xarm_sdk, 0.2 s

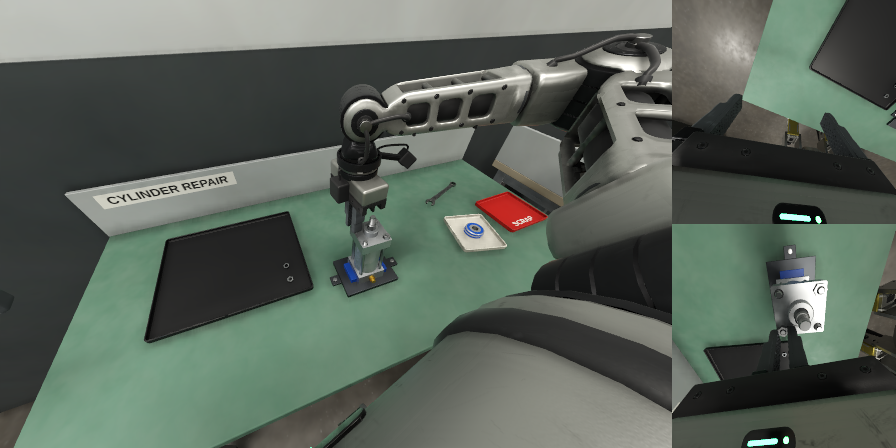R 358 -249 158, 0 0 -100, -100 9 0, 12. L 395 257 253, 0 0 -100, 0 -100 0, 110. Base. Head -33 45. Camera 108 -44 476, 59 -39 -71, -54 -84 0
right.set_servo_cartesian([358.5, -249.3, 157.8, -180.0, 0.0, -95.3])
right.set_gripper_position(92)
left.set_servo_cartesian([394.7, 256.7, 253.0, 180.0, 0.0, 0.0])
left.set_gripper_position(850)
base.move(0.0, 0.0, 0.0)
head.move(-33.0, 44.9)

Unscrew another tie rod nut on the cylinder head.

right.set_servo_cartesian([361.5, -250.1, 157.8, -180.0, 0.0, -122.3])
right.set_gripper_position(208)
left.set_servo_cartesian([394.9, 256.8, 252.8, 180.0, 0.0, 0.0])
head.move(-32.9, 44.9)
